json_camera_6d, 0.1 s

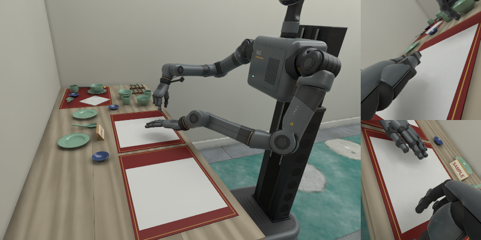R -104 -72 1281, 0 88 48, -53 40 -74, 29, tips 17 15 124, 26 77 125, 6 44 75, -13 40 67. L -73 84 1092, -35 78 52, 83 51 -20, 28, tips 58 -103 74, 33 -143 96, 6 -153 102, -22 -144 97. Base. Camera 1319, 5 -91 -42
{"right": {"position": [-0.104, -0.072, 1.281], "rotation": [0.845, 0.256, -0.469, -0.534, 0.402, -0.744], "gripper": 0.029, "thumb": [0.017, 0.015, 0.124], "index": [0.026, 0.077, 0.125], "middle": [0.006, 0.044, 0.075], "ring": [-0.013, 0.040, 0.067]}, "left": {"position": [-0.073, 0.084, 1.092], "rotation": [0.422, -0.366, 0.830, 0.835, 0.514, -0.198], "gripper": 0.028, "thumb": [0.058, -0.103, 0.074], "index": [0.033, -0.143, 0.096], "middle": [0.006, -0.153, 0.102], "ring": [-0.022, -0.144, 0.097]}, "base": [0.000, 0.000, 0.000]}

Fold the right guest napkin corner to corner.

{"right": {"position": [-0.104, -0.067, 1.284], "rotation": [0.845, 0.256, -0.469, -0.534, 0.402, -0.744], "gripper": 0.029, "thumb": [0.017, 0.015, 0.124], "index": [0.026, 0.077, 0.125], "middle": [0.006, 0.043, 0.075], "ring": [-0.013, 0.040, 0.067]}, "left": {"position": [-0.074, 0.090, 1.094], "rotation": [0.422, -0.367, 0.829, 0.835, 0.514, -0.197], "gripper": 0.028, "thumb": [0.058, -0.103, 0.074], "index": [0.034, -0.143, 0.096], "middle": [0.006, -0.153, 0.102], "ring": [-0.022, -0.144, 0.097]}, "base": [0.000, 0.000, 0.000]}
